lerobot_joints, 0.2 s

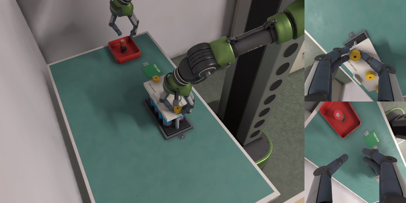R joints 7 -22 104 -22 -47 -145, 367 -287 901, 0 0 -100, -85 53 0, 34, tips 0 -26 145, 12 25 147, -12 25 147. L joints -16 -19 90 22 -36 145, 346 118 832, -1 1 -100, 80 -61 -2, 28, tips 0 23 145, 12 -22 146, -12 -22 147. Torso joints 829. Base. Camera 635 618 1557, -24 -60 -76, -90 43 -6
{"right_j1.pos": 7.0, "right_j2.pos": -21.9, "right_j3.pos": 103.9, "right_j4.pos": -22.1, "right_j5.pos": -47.0, "right_j6.pos": -144.7, "right_grip.pos": 27, "right_thumb_x.pos": 0.0, "right_thumb_y.pos": -25.8, "right_thumb_z.pos": 145.5, "right_index_x.pos": 11.5, "right_index_y.pos": 24.9, "right_index_z.pos": 147.0, "right_middle_x.pos": -11.5, "right_middle_y.pos": 25.2, "right_middle_z.pos": 146.9, "left_j1.pos": -16.5, "left_j2.pos": -19.4, "left_j3.pos": 90.2, "left_j4.pos": 22.4, "left_j5.pos": -35.7, "left_j6.pos": 145.0, "left_grip.pos": 22, "left_thumb_x.pos": 0.0, "left_thumb_y.pos": 22.7, "left_thumb_z.pos": 145.0, "left_index_x.pos": 11.5, "left_index_y.pos": -21.8, "left_index_z.pos": 146.3, "left_middle_x.pos": -11.5, "left_middle_y.pos": -22.2, "left_middle_z.pos": 146.8, "t1.pos": 828.9, "forward.pos": 0.0, "left.pos": 0.0, "turn_left.pos": 0.0}

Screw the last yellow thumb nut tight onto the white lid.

{"right_j1.pos": 7.0, "right_j2.pos": -21.9, "right_j3.pos": 103.9, "right_j4.pos": -22.1, "right_j5.pos": -47.0, "right_j6.pos": -144.7, "right_grip.pos": 27, "right_thumb_x.pos": 0.0, "right_thumb_y.pos": -26.1, "right_thumb_z.pos": 145.5, "right_index_x.pos": 11.5, "right_index_y.pos": 24.8, "right_index_z.pos": 147.1, "right_middle_x.pos": -11.5, "right_middle_y.pos": 25.2, "right_middle_z.pos": 147.0, "left_j1.pos": -20.2, "left_j2.pos": -20.0, "left_j3.pos": 90.6, "left_j4.pos": 6.8, "left_j5.pos": -31.0, "left_j6.pos": 169.7, "left_grip.pos": 23, "left_thumb_x.pos": 0.0, "left_thumb_y.pos": 23.6, "left_thumb_z.pos": 146.0, "left_index_x.pos": 11.5, "left_index_y.pos": -21.9, "left_index_z.pos": 146.2, "left_middle_x.pos": -11.5, "left_middle_y.pos": -22.7, "left_middle_z.pos": 146.7, "t1.pos": 828.9, "forward.pos": 0.1, "left.pos": -0.1, "turn_left.pos": 0.0}
